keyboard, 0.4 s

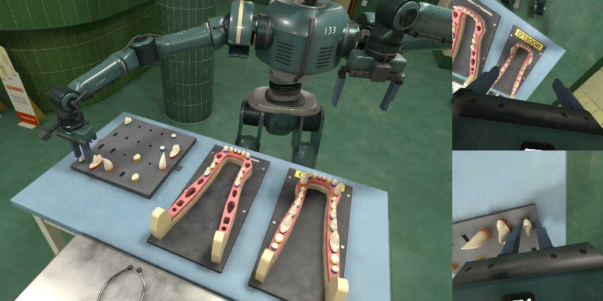R -419 657 719, 0 100 0, -93 0 38, 31. L 351 357 632, 0 100 0, 100 0 -8, 110. Base. Camera 677, 4 64 76, 100 -6 0

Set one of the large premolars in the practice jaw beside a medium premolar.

R> f5
